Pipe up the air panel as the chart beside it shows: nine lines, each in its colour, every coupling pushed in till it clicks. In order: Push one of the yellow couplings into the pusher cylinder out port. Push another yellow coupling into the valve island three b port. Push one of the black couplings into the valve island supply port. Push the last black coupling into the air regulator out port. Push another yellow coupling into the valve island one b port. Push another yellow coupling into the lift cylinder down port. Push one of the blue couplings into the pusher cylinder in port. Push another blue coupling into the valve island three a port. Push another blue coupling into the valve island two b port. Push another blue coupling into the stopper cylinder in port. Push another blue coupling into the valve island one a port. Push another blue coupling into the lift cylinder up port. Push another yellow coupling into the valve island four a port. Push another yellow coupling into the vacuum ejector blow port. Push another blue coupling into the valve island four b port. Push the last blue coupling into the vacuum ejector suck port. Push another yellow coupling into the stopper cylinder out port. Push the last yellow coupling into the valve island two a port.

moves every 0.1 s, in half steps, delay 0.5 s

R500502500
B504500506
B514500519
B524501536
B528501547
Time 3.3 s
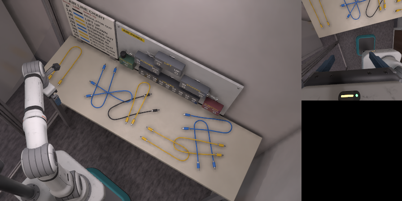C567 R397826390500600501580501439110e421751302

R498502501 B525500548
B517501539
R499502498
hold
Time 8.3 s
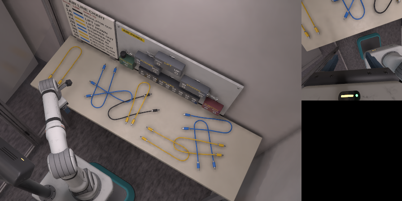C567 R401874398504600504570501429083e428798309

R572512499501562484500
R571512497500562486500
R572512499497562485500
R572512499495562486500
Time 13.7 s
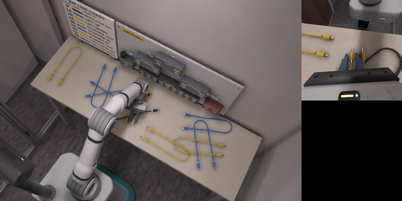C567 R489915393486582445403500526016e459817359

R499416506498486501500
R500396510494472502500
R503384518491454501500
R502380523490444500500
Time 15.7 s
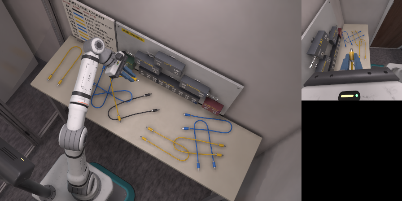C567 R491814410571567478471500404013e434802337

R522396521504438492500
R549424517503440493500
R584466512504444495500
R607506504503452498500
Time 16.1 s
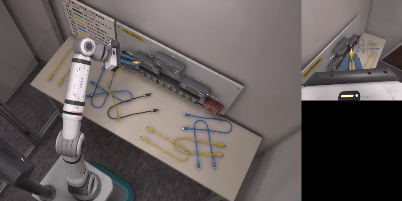C567 R491787416578561513517500401013e432800330

R614536496502462499500
R604564496498470501500
R589588499495476503500
R562606501493480507500
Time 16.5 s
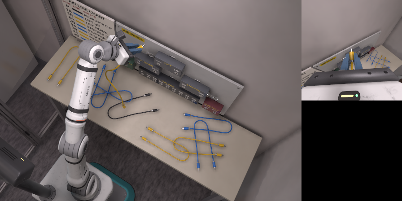C567 R498768420567556548558500419013e436800330

R525618507487484509500
R492622513485486510500
R470622516484490511500
R461622517482492510500
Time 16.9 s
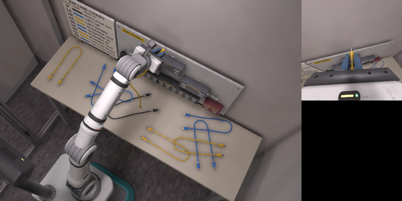C567 R521776420552556565578500438013e443800325

R459620521482494510500
R462618526484496509500
R467618530488496508500
R471620532492498506500
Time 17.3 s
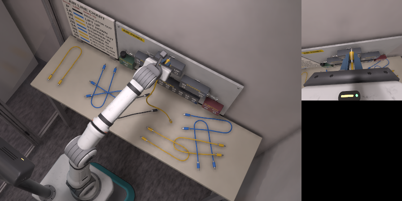C567 R525801422540564565585500448013e443800322

R476622529493500505500
R478618525492500503500
R481612518492500503500
R485594513495500503500
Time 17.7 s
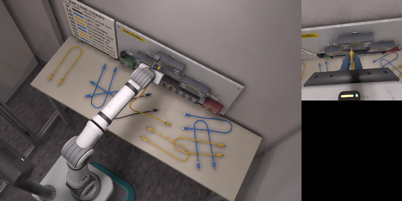C567 R517827427533574558587500451013e441799321

R490570510497500502500
R495544506
R497518502498498501500
R499504498
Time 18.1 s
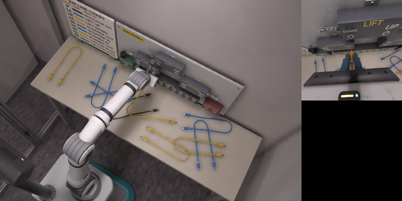C567 R512852433531578554587500451013e441800325

hold
hold
hold
hold
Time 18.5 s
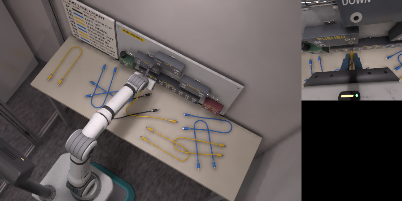C567 R510865436530580553587500451013e443801329

hold
hold
hold
hold
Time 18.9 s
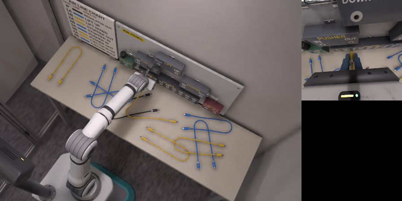C567 R510865435529580553588500452013e443801329

hold
R500504500
hold
hold
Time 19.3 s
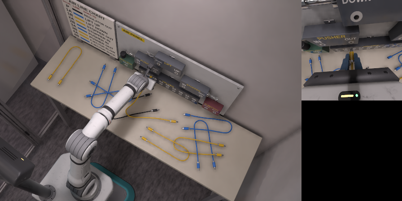C567 R510865435529580553588500452013e443801329

hold
R501500502
R503500505502500499500
R506500508502498499500
R507500510502498499500
R507500510503498498500
R507500510503498498500
R506500508
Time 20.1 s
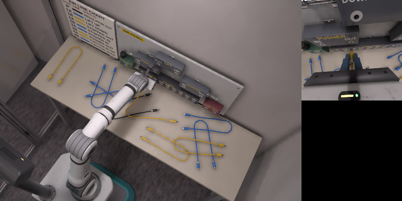C567 R510865436529580553588500452013e443801329

R507500510
R505502511
R505502511
R504502509
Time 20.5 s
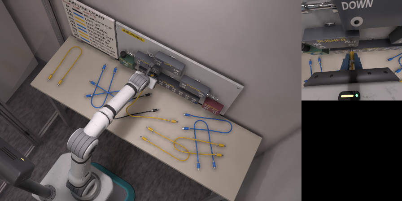C567 R512865438529579554588500453013e444801330

R505502511
R506502513
R507502514
R507502514
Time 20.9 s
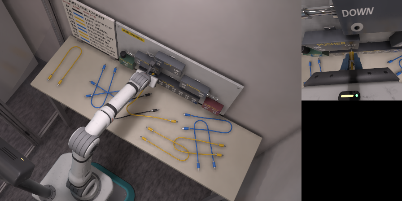C567 R513865440529578555588500453013e445802332

R510502518
R510504522
R512504524
R508504519
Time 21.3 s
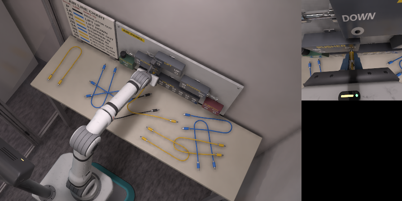C567 R514865441529579555588500453013e446803334

R508504519504498499500
R507504514
R505504511
R504504509
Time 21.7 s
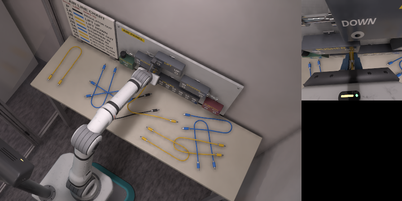C567 R515865443529579554588500453013e448803335

hold
hold
hold
hold
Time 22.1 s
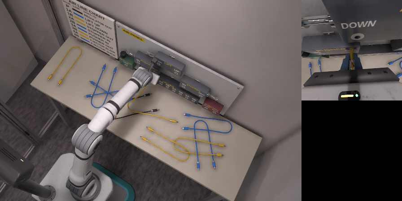C567 R515865443528580554588500453013e448804336

R501504502500500500500
hold
hold
hold
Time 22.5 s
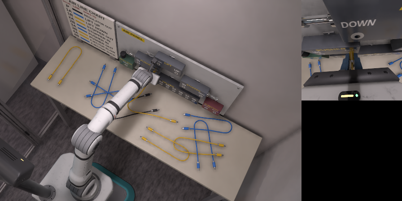C567 R515865443528579554588500453013e448803335

R500502500
hold
hold
hold
R500502500500500500515
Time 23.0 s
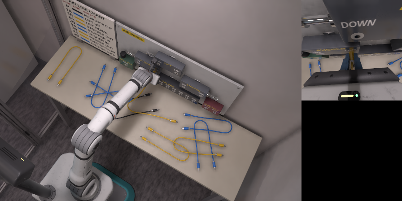C567 R515865443528579554588500453013e447803335

hold
hold
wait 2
R497492492502500499500
R492478481503502498500
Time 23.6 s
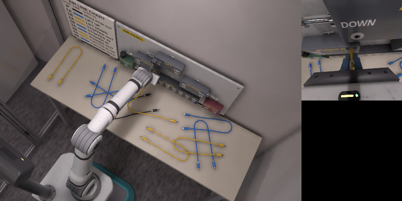C567 R515865443528579554588500453016e447803335

R499460460502514499500
R512446440498532501500
R529442429497550502500
R541444425497560502500
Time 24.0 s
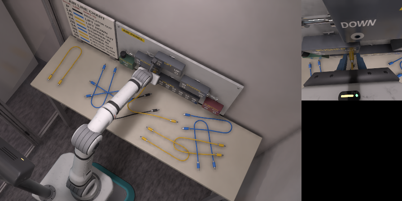C567 R515865443528579554588500453028e447803335

R548450428498566501500
R550460429497566502500
R551488430497566502500
R555526432497566502500
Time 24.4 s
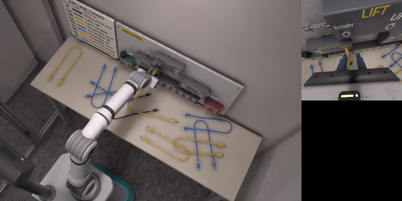C567 R516855433537579549580501440028e443801328

R554564441498562501500
R551596447498554501500
R544614455498544501500
R537624465498532501500
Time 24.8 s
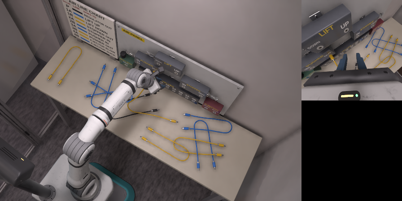C567 R525845417553580527543501410028e441800325

R532626468500526500500
R529626472500524500500
R526622475500522500500
R524616478500520500500
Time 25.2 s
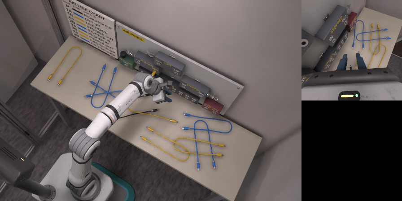C567 R537860405558581502502501400028e446802330

R516594484500512500500
R507570493500506500500
R499540496
hold
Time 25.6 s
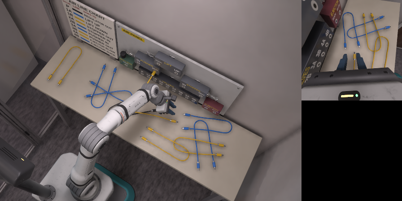C567 R544887398557582490482500402028e454805337

hold
R500502500
hold
hold
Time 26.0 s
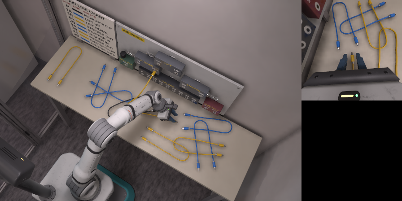C567 R547905395556582485474500404028e461810344

R496520501500496500500
R494540502499494498500
R496548501
R497544499
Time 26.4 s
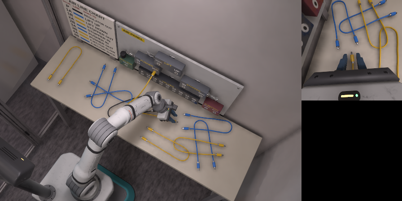C567 R546906395556582485474500404028e462811345

R497528499
R498512501500498500500
hold
hold
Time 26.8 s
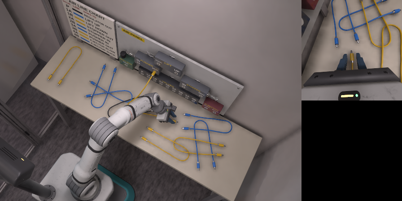C567 R546911396557581486476500403028e462811346

hold
R500500500500500500472
hold
hold
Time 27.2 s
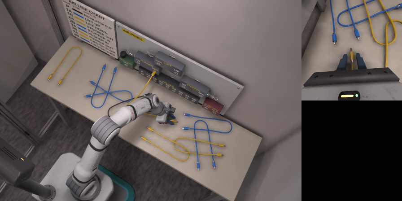C567 R545916396557581487477500403028e464813348

hold
hold
hold
R500492500
R500472500
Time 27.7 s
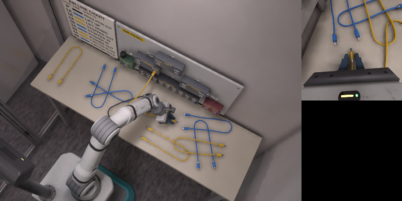C567 R545916396557581487477500403016e464813348

R500444500500498500500
R499418503500492500500
R501398509500480500500
R500386514501468502500
R500382517501462502500
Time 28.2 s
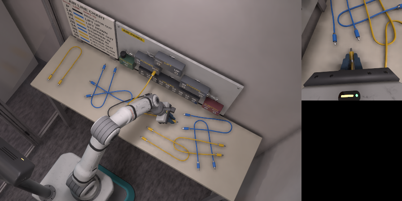C567 R545915396557581487477500403013e463813347

R498380518500458500500
R499380520500456500500
R500380522500456500500
R502388523500454500500
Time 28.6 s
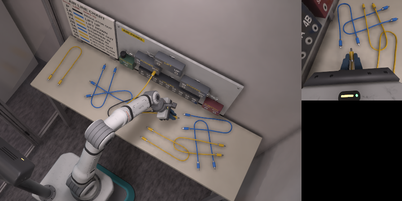C567 R545898397558581491485500401013e458808340

R499400527500452500500
R501454529500450500500
R503538532500450500500
R507600534500450500500
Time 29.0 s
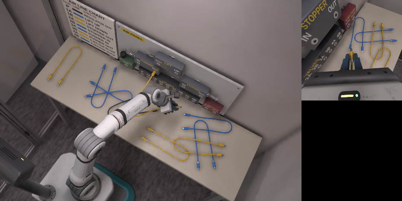C567 R545872401557582509515500401013e450802330

R507620531500452500500
R504618527500456500500
R504612527500460500500
R503594522498466501500
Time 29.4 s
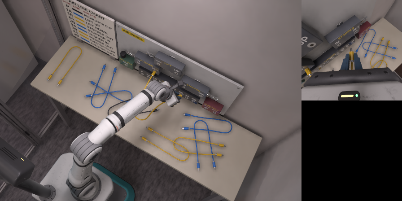C567 R545852406551582528548500412013e448801326

R503568515500474500500
R500542507500484500500
R499518503
R500504500500498500500
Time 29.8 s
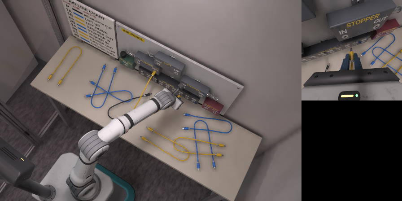C567 R546877414536582545578500437013e458805331

R500502500
hold
R500502500
hold
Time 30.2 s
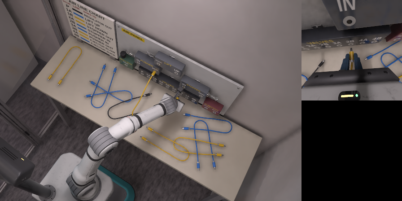C567 R547890417529582550587500450013e463807334

hold
hold
hold
hold
